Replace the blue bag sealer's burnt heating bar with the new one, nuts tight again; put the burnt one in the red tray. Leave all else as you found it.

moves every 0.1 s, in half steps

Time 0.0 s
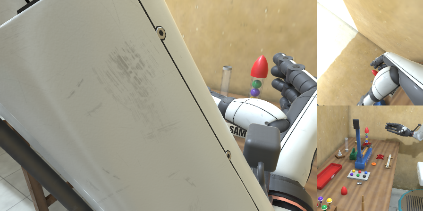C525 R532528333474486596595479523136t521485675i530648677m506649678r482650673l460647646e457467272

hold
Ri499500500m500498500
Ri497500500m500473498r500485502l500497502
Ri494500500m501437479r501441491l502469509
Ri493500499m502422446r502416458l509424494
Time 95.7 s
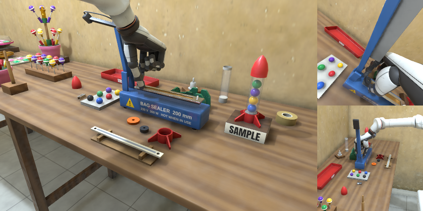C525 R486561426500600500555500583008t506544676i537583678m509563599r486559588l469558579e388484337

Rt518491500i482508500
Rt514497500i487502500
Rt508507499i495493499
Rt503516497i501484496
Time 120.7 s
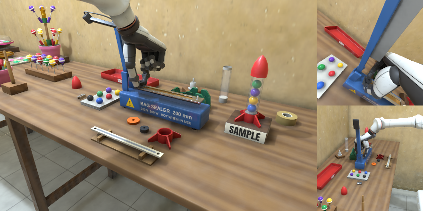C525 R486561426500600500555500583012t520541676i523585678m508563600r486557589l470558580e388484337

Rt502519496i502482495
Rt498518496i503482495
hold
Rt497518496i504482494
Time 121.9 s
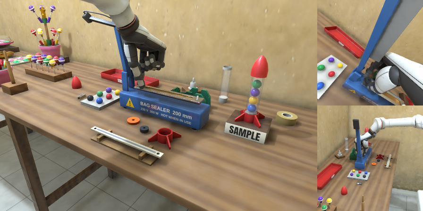C525 R486561426500600500555500583000t505549677i539578679m508563600r486557589l470558580e388484337

Rt495497499i503502499
Rt502493500i497506500
Rt511490500i490509500
Rt517490500i485509500
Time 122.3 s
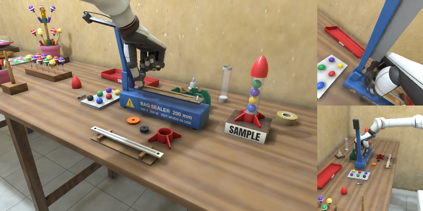C525 R486561426500600500555500583011t509541676i534585678m508563600r486557589l470558580e388484337

Rt515495500i487505500
Rt509504499i492496499
Rt504514498i498487497
Rt502519497i501482496
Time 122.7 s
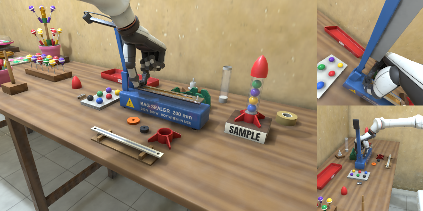C525 R486561426500600500555500583011t520542676i523585678m508563600r486557589l470558580e388484337

Rt498518496i502482495
Ri503482495
Rt498518495i504482494
Rt499518496i505482494
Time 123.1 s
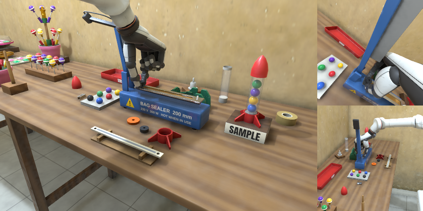C525 R486561426500600500555500583009t515543676i525583678m508563600r486557589l470558580e388484337

Rt500519496i505482494
Rt500520496i504482494
Rt502521496i503481494
Rt503521497
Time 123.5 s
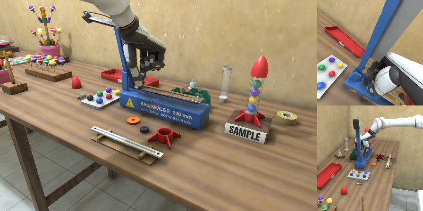C525 R486561426500600500555500583003t508547676i533580678m508563600r486557589l470558580e388484337

Ri499482494
Rt497501500i503498499
Rt495499500i504500500
Rt495498500i504502500
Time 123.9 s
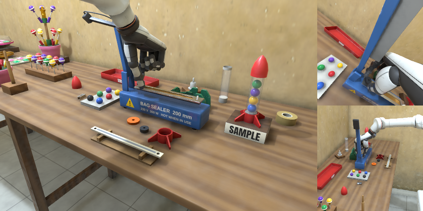C525 R486561426500600500555500583002t504547677i538579678m508563600r486557589l470558580e388484337

Rt499495500i499504500
Rt507492500i493508500
Rt514491500i487509500
Rt515493500i486507500
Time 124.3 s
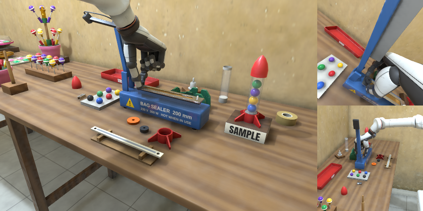C525 R486561426500600500555500583015t513539677i529587678m508563600r486557589l470558580e388484337

Rt511500499i491499499
Rt506510498i497490498
Rt503518496i501482496
Rt498518496i502481495
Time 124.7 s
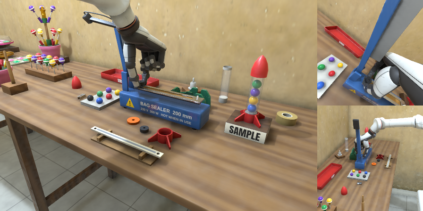C525 R486561426500600500555500583011t521542676i523585678m508563600r486557589l470558580e388484337

Rt498517496
hold
Rt500517496i503483494
hold
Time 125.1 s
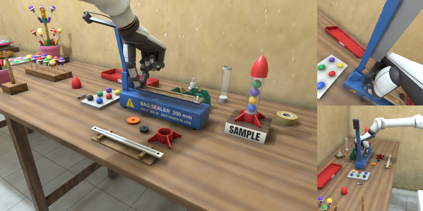C525 R486561426500600500555500583010t516542676i523584678m508563600r486557589l470558580e388484337

Rt501518496i503483494
Ri503483494
hold
hold
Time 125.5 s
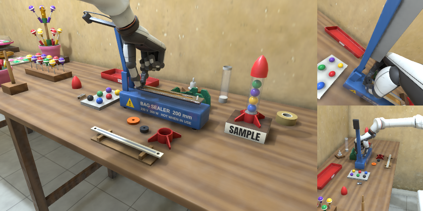C525 R486561426500600500555500583009t513543676i525583678m508563600r486557589l470558580e388484337

Rt507517496i502485495
Rt505510498i501491497
Rt503500500i502501500
Rt500495500i501505500
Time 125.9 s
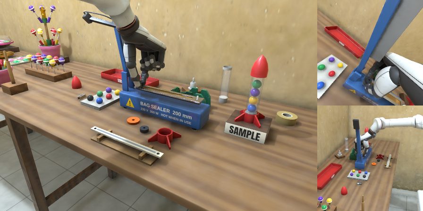C525 R486561426500600500555500583011t516542676i527585678m508563600r486557589l470558580e388484337

Rt500495500
Rt502496500i498503500
Rt504498500i497502500
Rt505499500i496501500
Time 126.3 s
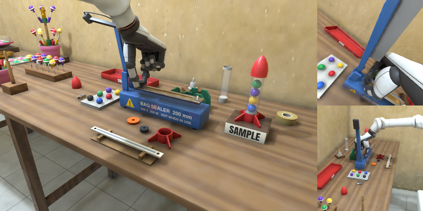C525 R486561426500600500555500583017t518537676i525589678m508563600r486557589l470558580e388484337

Rt499500500i500501500
Rt501503500i498503500m500500503r500500502l500499501
Rt502503500i498504500m500499505r500500503l500500502
Rr500500503l500500502
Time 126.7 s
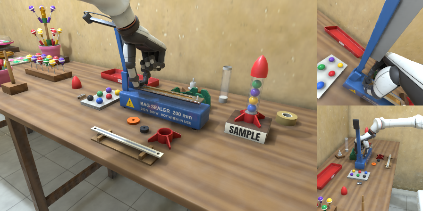C525 R486561426500600500555500583017t520539676i522592678m508562604r486557592l469557582e388484337

Rt502496500i499506500r500500503l500500502
R499498497i499505500
Rl500499501
Rt500499500
Rl501499501
hold
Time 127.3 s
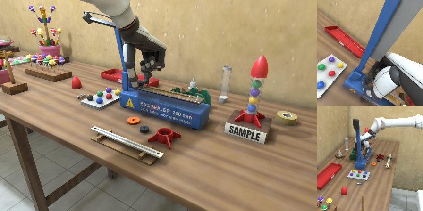C525 R486561426500600500555500583023t521535676i522597678m508562605r486557594l470556584e388484337

Rt500501500i499499500l501499501
Rt500505500i499495500
Ri500495500
Rt500504500i500494500
Rt500504500i501494500
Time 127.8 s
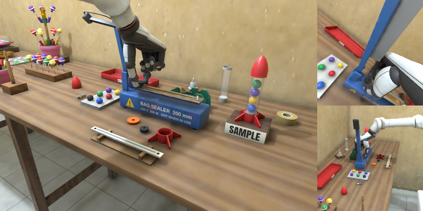C525 R486561426500600500555500583015t521540676i522592678m509562605r486557594l470555585e388484337

Rt500504500i501494500
Rt500504500i501494500
Rt500499500i501494500
Rt500501500i500498500
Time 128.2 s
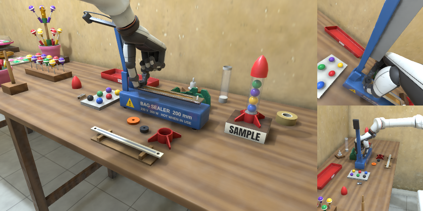C525 R486561426500600500555500583012t521541677i523586679m508562605r486557594l470555585e388484337

Rt500505499i500496498r500500499l500500499
Rt501510498i500493497m500500496r500500496l500500497
Rt501512497i501491497l501500496
Rm500500495r500500496l501501496
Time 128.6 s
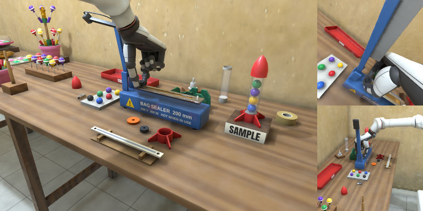C525 R486561426500600500555500583010t522543677i523585678m509562602r486557591l470556581e388484337

Ri501491497m500500496r500500496l501501496
Rm500500496r500500496
Rm500500496r500501496l500501497
Rm500500496r500501496l500501497
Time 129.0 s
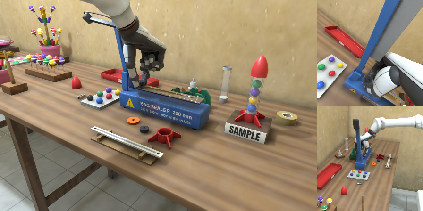C525 R486561426500600500555500583010t522543677i522585678m509563597r487557586l470557577e388484337

Rm500500496r499501496l500501497
R499496497m500500496r499501496l500501497
R499492497m500500496r499501497l500501497
R498488499m500500496r500502497
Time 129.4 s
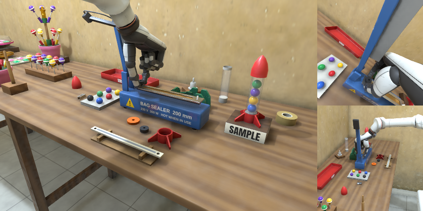C525 R486560426500600500555500583010t522543676i522585678m509563592r486558581l469559573e388484337

R500488500
R500488500m500501497r500502499l500501499
R499488497
R499490497r499502499
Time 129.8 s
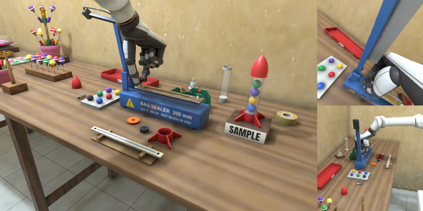C525 R486558426500600500555500583010t522543676i522585678m509564589r486560580l469560572e388484337

hold
hold
hold
hold
R497482497
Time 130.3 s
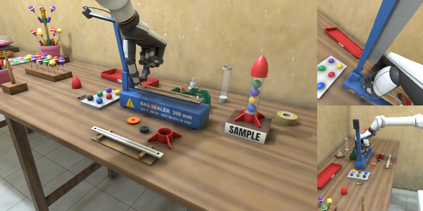C525 R486558426500600500555500583010t522543676i522585678m509564589r485561579l469560572e388484337

R495466487
R487466459
R478480431
R457490418
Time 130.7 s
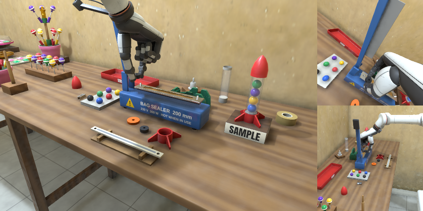C525 R483552416501600500555499583010t522543676i522586678m509564589r485561579l469560572e382482332

R440496419
R424508440
R418524464
R436548483t499510498
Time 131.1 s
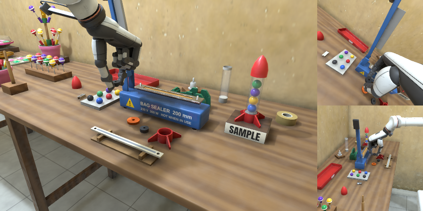C525 R467555404501600501555498583010t522543676i522586678m509564589r485561579l469560572e366481321

R458566490498498504500
R477570497
R487568499
R494562499
